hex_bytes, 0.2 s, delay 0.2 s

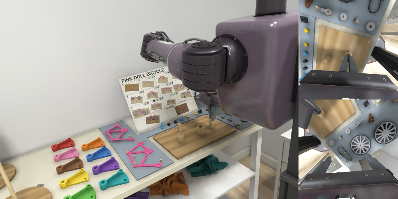R 401 432 1028, 0 100 -1, 3 1 100, 110. L 237 498 932, 0 100 0, 63 0 -78, 5. Base. Camera 1376, -5 37 93, 99 13 0

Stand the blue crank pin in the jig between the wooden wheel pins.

7FD8038028008008000007FE8007CC800800800DDC800800800
